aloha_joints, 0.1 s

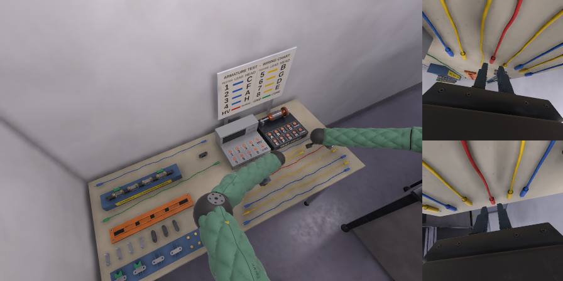R joints 62 48 -100 75 37 -83 -47, 800 -574 844, 7 -70 -71, 99 10 0, 22. L joints 67 4 -111 65 66 -104 -12, 743 -7 845, -8 70 -71, -99 -11 0, 22. Torso joints 928. Base. Camera 412 286 1867, 54 -19 -82, -38 -92 -4
[1.169, 0.062, -1.945, 1.137, 1.147, -1.819, -0.217, 0.20, 1.076, 0.832, -1.737, 1.312, 0.651, -1.442, -0.827, 0.20, 0.928, 0.000, 0.000, 0.000]

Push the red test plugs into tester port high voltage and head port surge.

[1.167, 0.066, -1.946, 1.137, 1.144, -1.815, -0.219, 0.20, 1.073, 0.830, -1.737, 1.304, 0.650, -1.436, -0.830, 0.20, 0.928, 0.000, 0.000, 0.000]
